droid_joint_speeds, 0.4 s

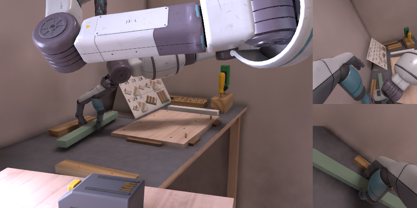R joints 102 -1 -98 70 56 -50 48, 780 314 886, 0 0 -100, 81 59 0, 34, tips 21 29 153, 31 83 155, 6 84 154. L joints 96 47 -33 99 75 -99 11, 734 279 1313, 0 0 -100, -87 49 0, 119, tips 21 14 152, 30 -130 154, 6 -130 154. Torso joints 484. Base. Camera -450 855 1259, 80 -56 -21, -57 -82 0

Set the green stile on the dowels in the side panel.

[0.11, 0.26, 0.03, 0.53, -0.10, -0.20, 0.27, 0.84, 0.000, 0.000, 0.000, 0.000, 0.000, 0.000, 0.000, 0.000, 0.000, 0.00, -0.01, 0.00, 0.00, 0.00, 0.00, 0.00, 0.00, 0.000, 0.000, 0.000, 0.000, 0.000, 0.000, 0.000, 0.000, 0.000, 0.001, 0.000, 0.000, 0.000]
